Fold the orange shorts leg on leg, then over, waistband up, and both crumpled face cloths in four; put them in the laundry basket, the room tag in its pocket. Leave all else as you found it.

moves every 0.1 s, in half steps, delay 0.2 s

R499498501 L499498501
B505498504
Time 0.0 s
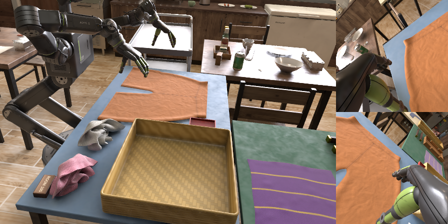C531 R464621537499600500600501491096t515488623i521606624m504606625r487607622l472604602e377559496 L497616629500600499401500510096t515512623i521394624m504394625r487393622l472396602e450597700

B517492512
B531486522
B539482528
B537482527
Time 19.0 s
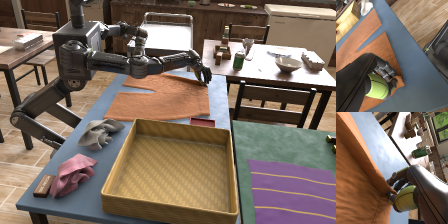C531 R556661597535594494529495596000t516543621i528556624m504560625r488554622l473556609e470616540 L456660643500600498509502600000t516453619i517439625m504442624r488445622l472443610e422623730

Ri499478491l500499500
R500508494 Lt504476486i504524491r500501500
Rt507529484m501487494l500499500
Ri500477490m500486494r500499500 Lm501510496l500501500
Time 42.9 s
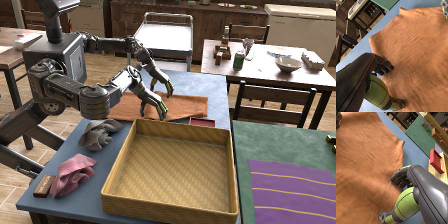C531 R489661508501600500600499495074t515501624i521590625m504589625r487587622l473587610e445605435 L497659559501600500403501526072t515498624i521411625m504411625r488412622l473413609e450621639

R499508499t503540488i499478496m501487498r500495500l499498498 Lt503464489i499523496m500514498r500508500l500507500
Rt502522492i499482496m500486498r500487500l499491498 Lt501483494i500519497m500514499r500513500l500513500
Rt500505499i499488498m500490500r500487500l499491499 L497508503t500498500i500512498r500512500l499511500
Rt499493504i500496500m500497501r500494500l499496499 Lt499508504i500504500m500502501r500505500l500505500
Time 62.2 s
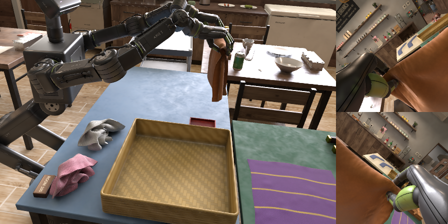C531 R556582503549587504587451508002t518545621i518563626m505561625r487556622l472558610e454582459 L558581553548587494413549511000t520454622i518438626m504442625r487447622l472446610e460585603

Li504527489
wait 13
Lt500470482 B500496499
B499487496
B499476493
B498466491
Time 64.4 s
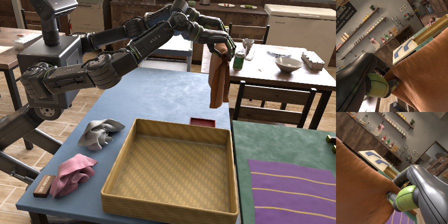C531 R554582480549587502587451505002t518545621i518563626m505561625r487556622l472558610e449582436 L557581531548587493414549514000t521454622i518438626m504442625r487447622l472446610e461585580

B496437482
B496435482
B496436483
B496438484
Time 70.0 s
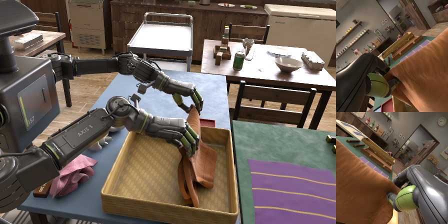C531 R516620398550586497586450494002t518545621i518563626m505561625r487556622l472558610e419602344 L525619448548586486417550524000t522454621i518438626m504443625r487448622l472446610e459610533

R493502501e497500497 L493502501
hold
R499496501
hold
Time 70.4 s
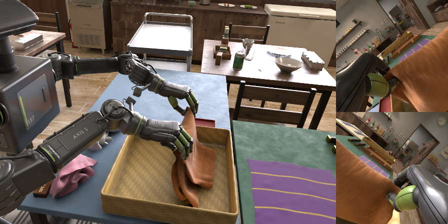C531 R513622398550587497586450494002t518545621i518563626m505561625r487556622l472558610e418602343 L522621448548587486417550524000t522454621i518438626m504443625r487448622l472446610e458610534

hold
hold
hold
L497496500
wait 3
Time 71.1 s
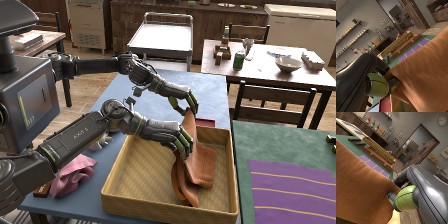C531 R513622398550587497586450494002t518545621i518563626m505561625r487556622l472558610e418601343 L522621448548587486417550524000t522454621i518438626m504443625r487448622l472446610e458610534

hold
R494500503 L496500501
R491504503 L491504503
R484512504500500503500 L484512504500500503500
R479518504500500506500 L479518504501500504500
R473524504500500506500 L474524505503500506500
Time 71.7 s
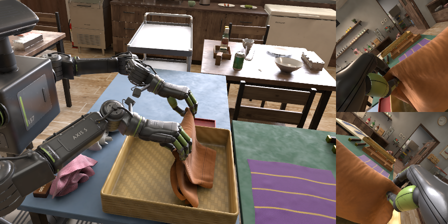C531 R512623399549587497587451494002t518545621i518563626m505561625r487556622l472558610e418602343 L521622448547587486416549524000t522454621i518438626m504443625r487448622l472446610e458611535

R470528507500500506500 L470526507501500507500
R470528507500500506500 L469528505501500507500
R470528507500500506500 L470528507501500504500
R470530507501500507500 L470530507501500507500
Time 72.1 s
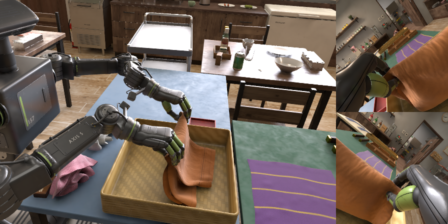C531 R506629400545589497589455494002t518545621i518563626m505561625r487556622l472558610e416604341 L515628449543589487414545525000t522454621i518438626m504443625r487448622l472446610e457613536

R473530507501500510500e494500497 L472530505503500511500
R473528507500500511500 L472528505503500511500e499504504
R472528505500500511500 L472528505504500510500
R472526505501500510500 L474524505503500509500
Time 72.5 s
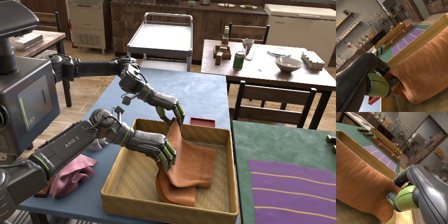C531 R500637401539592497592461494002t518545621i518563626m505561625r487556622l472558610e415605340 L509636450537592489411539526000t522454621i518438626m504443625r487448622l472446610e457616538

R473536504501500513500 L472536505504500513500
R476530507501500513500 L474532505504500513500
R476530507501500513500 L474530505504500513500
R474532505500500514500r500499500 L474530505504500513500
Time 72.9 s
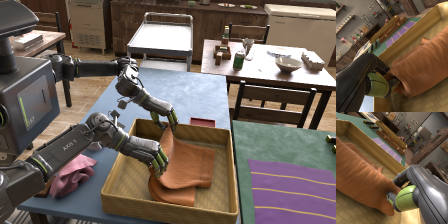C531 R494643402531595498595469493002t517545621i518563626m505561625r487556622l472558610e414606340 L503642451530595491409531527000t522454621i518438626m504443625r487448622l472446610e456618538

R474532505500500514500 L474532505503500514500
R477530505501500513500 L479530504503500514500
R483524506501500513500t503528484 L483524506503500511500
R489516503 L487516504503500509500
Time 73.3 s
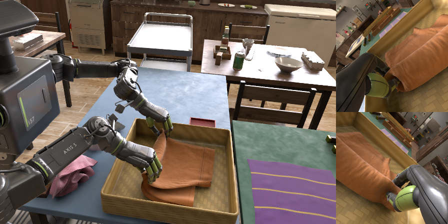C531 R489651403522598498597478493002t517545621i518562626m505561625r487556622l472558610e414608339 L498650452520598494406521527000t522454621i518438626m504443625r487448622l472446610e456620539

R491508503500500506500 L491510503
Rm500488495l500499500 L494504500
R499498501
R499498501i501476490
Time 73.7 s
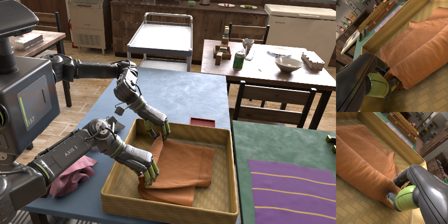C531 R487653403517599499598483493002t518545621i518563626m505561625r487556622l472557610e414609340 L496652453517598495405518528000t522454621i518438626m504443625r487448622l472446610e456621539

hold
hold
hold
hold
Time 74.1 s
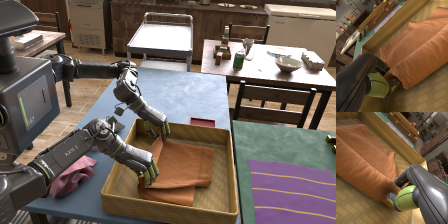C531 R487653403517599499598483493002t516545621i515562625m504561625r487556622l472557610e414609340 L496652453517598495405518528000t522454621i518438626m504443625r487448622l472446610e456621539

Rt503527485i505477491 Lt499471483
Rt503524487i505479492m501490496 Lt497479489i502522491m500508496r500499500l500499500
Rt502523488i502479492m500491496 L499498501501500501500t494498499i503511497m500501499r500495500l500494500
R499498501501500501500t498516493i498484494m500492497r500500499l500501500 Lt493511502i503503498m500497500r501493500l499492500
R499498501500500503500t496499500i499493498m500498499r500505500l500506500 L499498501500498503500t492515503i503500499m500495500r501491500l501493500
Rt496488503i500500499m500502500r500508500 Lt492514502i502498499m500495500l500493500
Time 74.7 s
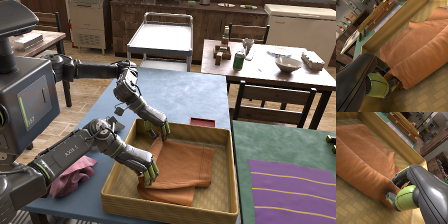C531 R487654403517599499598483493002t519544621i521562626m504561625r487556622l472557610e414609340 L496653453516599495405517528001t522456622i519438627m504442625r487444622l472443609e456621538

Rt496485503i500503500m500504500r500509500l500509500 L497498500500500503500t495512500i501495499m500494500r500494500l501494500
R497498503501500501500t497485502i500505500m500506500l500507500 Lt499506500i500496500r500496500l500495500
R496498501500500503500t498489500i500505500m500505500r500505500l501506500 Li499495500m500496500r500495500l500495500
R496498501500500503500t500495500i500504500m500504500r500504500l501505500 L496498501501500501500t502501500m500497500r500496500l500495500
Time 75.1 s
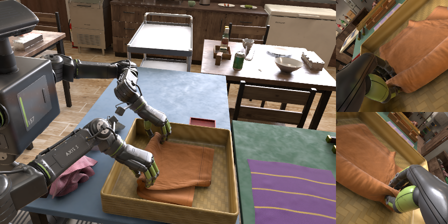C531 R487654403516599499599484493017t515531624i521564625m504563625r487564622l472565610e414608340 L496653453514599495405515527023t513474624i522436625m504435625r488436622l473434610e456621538

Rt501497500i500505500m500504500r500505500l500505500 Lt501503500i500495500m500495500r500494500l500494500
R497496500t501498500i500504500m500504500r500505500l500505500 L496496501500500503500t501503500
R497496500500500503500t500496500i500505500m500505500r500506500l500506500 Lt500505500i500495500m500495500r500495500l500495500
R496498501i500504500m500504500 L496498501501500501500i500496500m500496500
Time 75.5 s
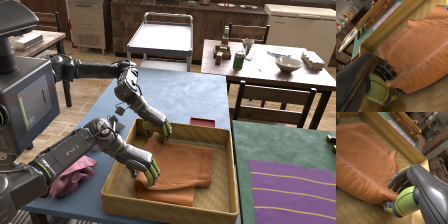C531 R486654403514599499599486493031t515523625i521569625m504569625r487570622l472572610e415608340 L495653453513599496405514527031t515476624i521431625m504430625r488430622l473428610e456620538

R496498501t500495500i500505500m500505500r500505500l500505500 L496498501501500501500t500505500i500495500m500495500r500495500l500495500
R496498501500500503500t500496500i500504500m500504500 Li500496500m500496500
R496498501t500495500i500505500m500505500r501504500l500504499 L496498501500500503500t501505500i500495500m500495500r500495500l500495500
R496498501t500496500i500504500m500504500r501504500l500504499 Lt500504500i500496500m500496500r500496500l500496500
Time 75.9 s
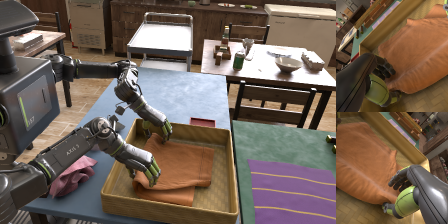C531 R486654403512599499599488493041t515519625i521575625m504575625r487576622l473578610e415608340 L495653453512599497405512527041t514481625i521425625m504425625r488424622l473422610e456620538

R496494501500500503500t500495500i500505500m500505500r500505500l500505500 L496494501t500505500i500495500m500495500r500495500l500495500
R494482500500500506500t500496500i500504500m500504500r500505500l500505500 L496482501501500504500t500505500i500496500m500496500r500496500l500496500e503482500
R494464500501500507500t500495500i500505500m500505500r500505500l500504500 L496464504503500509500t500505500i500495500m500496500r500495500l500496500
R494444500500500508500t500496500i500504500m500504500r500504500l501502500 L497444506503500509500t500504500i500496500m500496500r500496500l500496500
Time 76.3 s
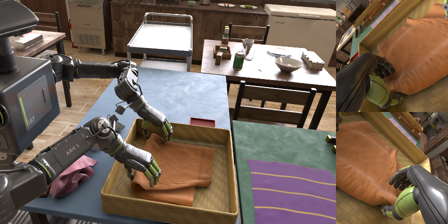C531 R485653403510600499599490493053t515513625i521581625m504581625r488581622l472584609e415607340 L494652453510599497404510527052t515487625i521419625m504419625r488419622l472416610e456619538

R493428499500500508500m500503500 L496430504503500509500t500503500
R493426499501500507500l500502500 L494426506501500507500
R492430497500500506500 L493428507501500504500l500499500
R490432499e499466504 L491430508l500498499
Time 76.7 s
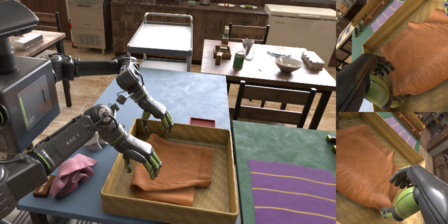C531 R484641403504600500600496493061t514509625i521585625m504585625r488586622l473587609e415601341 L493640454503600499404504528061t515491625i521415625m504415625r488414622l472411609e458611536

R489430497500500503500e496462504 L491432508500500503500
R489436497 L493436507501500504500
R490444499500500503500 L493444507
R493460499 L494460506l499497499
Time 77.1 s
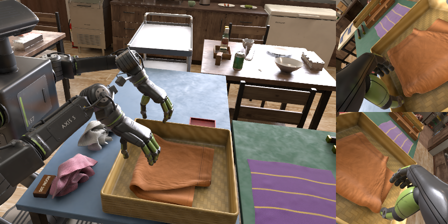C531 R482626402501600500600499493062t514509625i521585625m504585625r488586622l472588609e414593342 L492626455501600499404501528062t515492625i521415625m504415625r488414622l473413610e458604535

R496474499 L497474506
R497486500 L499488504l499497499
hold
hold
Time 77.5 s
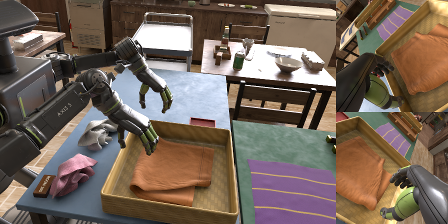C531 R481619402500600500600500493062t514509625i521585625m504585625r488586622l472588609e414591342 L491618456500600500404500528062t515492625i521415625m504415625r488414622l473413610e458601534

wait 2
B501500500
B508500500
B519500500
B525500500
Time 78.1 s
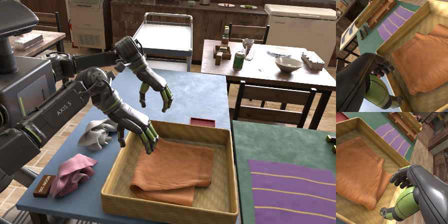C531 R481619402500600500600500493062t514509625i521585625m504585625r488586622l472588609e415591342 L491618456500600500404500528062t515492625i521415625m504415625r488414622l473413610e459601534

B521500500
hold
hold
R483488503
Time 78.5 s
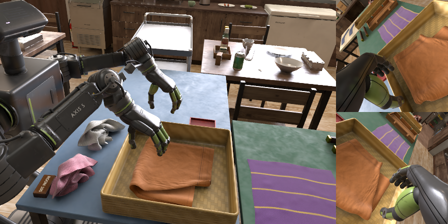C531 R492620400499600500600500493062t514509625i521585625m504585625r488586622l472588609e424591341 L502619455500600500404500528062t515492625i521415625m504415625r488414622l473413610e467601533

hold
hold
L507504499
hold
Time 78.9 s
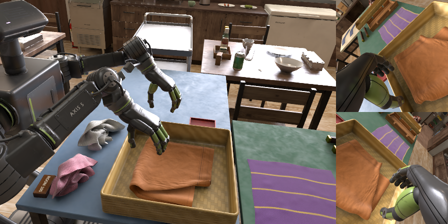C531 R489618400501600500600499493062t514509625i521585625m504585625r488586622l472588609e423591341 L499618455501600500404501528062t515492625i521415625m504415625r488414622l473413610e466601533

hold
hold
hold
R506500503l500499500 L496498510500504500500
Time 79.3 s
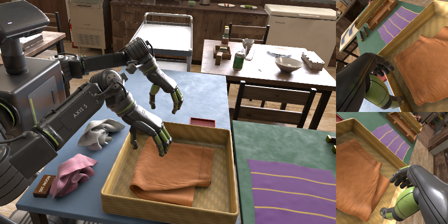C531 R490619400500600500600500493062t514509625i521585625m504585625r488586622l472588609e423591341 L500618455500600500404500528062t515492625i521415625m504415625r488414622l473413610e466601533

R515502507500502500500t501500500i500499500r500498500l500498500 L490500521500508500500
R527502516t501507500i500496500m500498500l500498500 L478500541500514500500
R539504523500504500500t500503500m500496500r500497500l500497500 L468498556500520500500
R549508527500504500500t501511499i500494500 L463498568500524500500
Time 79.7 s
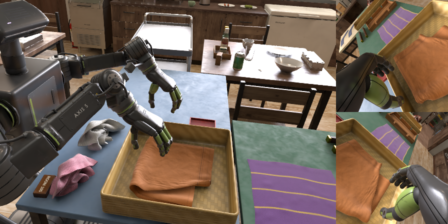C531 R492620401500600500600500492061t515509625i521585625m504585625r488585622l473587609e425591343 L498618458500600500405500532062t515492625i521415625m504415625r488414622l473413610e465602538

R555512530500506500500t500502500i500497500m500496500r500496500l500496500 L460500573500528500500
R556516529499506499500t500510499i500494500 L457500570501530501500
R555518527499506499500t499499500i500498500m500496500r500496500l500497500 L457500565500530503500
R551518526501504499500t500506500i500496500m500498500l500498500 L456498555499530501500
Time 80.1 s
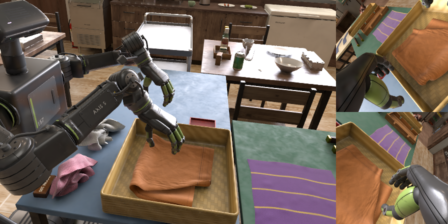C531 R503622407499600500599501489048t516517624i521579625m504581625r488581622l473583609e434591352 L491618472501600500413501549062t515492625i521415625m504415625r488414622l473413610e456606554

R551520526501504499500t500498500i500499500m501500500r500497500l500497500 L454498548500530500500i500501500r500501500l500500499
R548524526m500498500l500498500e528502543 L456500541501530501500t501495500i500504500m500501500
R548526526t500498500m500499500r500497500l500498500e528508543 L457500536501532501500t500498500i500502500m500502500r500502500l500500499
R546526524t500505500i500497500e528516543 L456502535501532501500t501492500i500504500m500503500
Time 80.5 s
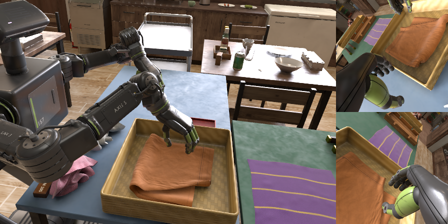C531 R515627413499600500599501485042t515520624i521575625m504579625r488578622l473579609e441593361 L481619484501600500426501567062t515492625i521415625m504415625r488415622l473415610e446609566

R546532524t500502500i500498500m500496500r500497500l500497500e527518544 L456502532500530500500t500501500i500501500m501500500r500502500
R544538524t500509499i500495500m500497500l500498500 L456502529500530500500t500501500i500500501m500501500l499498499
R544538524t499500500i500499500m500496500r500498500l500497500 L456502527501532501500t499500500i500500501r500502500l499498498
R542542523t500506499i500496499m500499499 L456502524500532503500t500499500m500502500l499499499
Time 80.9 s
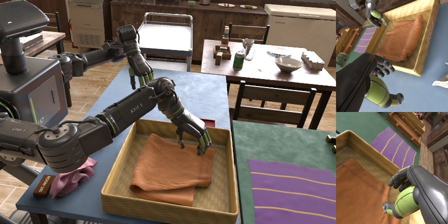C531 R525634419499600500599501485038t515522624i521573625m504575625r488575622l472577609e446596371 L472619492501600500443501582055t515487625i521419625m504417625r488417622l474417611e436610574

R539542523t500497501i500499500m499500500r500498500l500498500 L457502519499530501500t500500499i500499500m501500500l499498498
R535542522t500502500i500498500m500499500 L460504514500528500500t500494499i500503499m500502500r500501500l499500499
R530534519t500497501i500501501m500498501l500499500 L465504510501524501500t500499500i500500499m499500500
R520526511i500501500 L476502504501518501500t500494500i500504500m500502500l500501500
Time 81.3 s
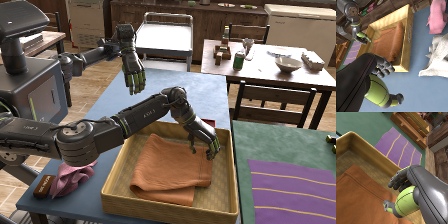C531 R534643424499600500599501485033t515524624i521570625m504574625r488573622l472574609e450602381 L463620497500600499464501593055t515488624i521418626m504418625r488418622l473416609e429610579

R511514506 L484500501500510500500t500502500i500499500
R504506501 L490498499500504500500t500502500
Li500499500
L499498499
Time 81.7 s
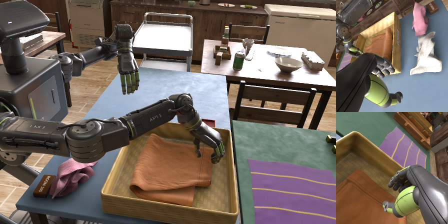C531 R539649427500600500599500485034t515523625i521571625m504572626r488572622l472574609e452604385 L459621498500600500475500597049t515484624i521420625m504419625r488419622l472417609e427611580

hold
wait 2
R497496497 L497498497
L499498496
R497498497
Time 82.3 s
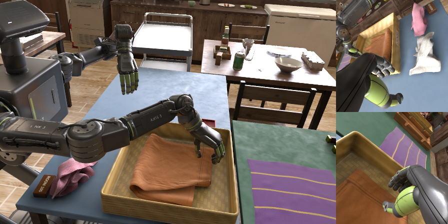C531 R539648427500600500599500485034t515523625i521571625m504571626r488572622l472574609e452604385 L459621498500600500475500597051t515486624i521420625m504420625r488419622l472417609e427611580

R497498497
hold
hold
R500506500500502500500
R501516501500504500500
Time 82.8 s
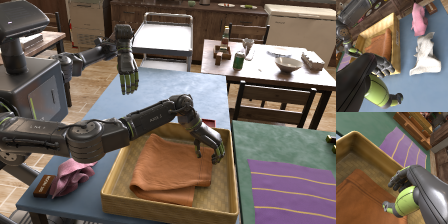C531 R539648426500600500599500485034t515523625i521571625m504571626r488572622l472574609e451604385 L459621498500600500475500597051t515486624i521420625m504420625r488419622l472417609e427611580

R501522501500506500500
R501522501
R501522501500504500500
R503520500500504500500
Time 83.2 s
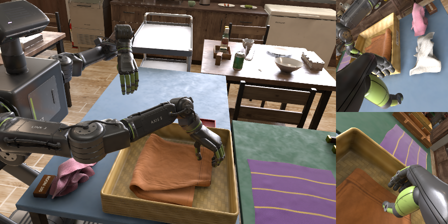C531 R539653427500600500598500482034t515523625i521571625m504571626r488572622l472574609e452606387 L459621498500600500475500597051t515486624i521420625m504420625r488419622l472417609e427611580

R501510499
R499502499
R497498500
hold
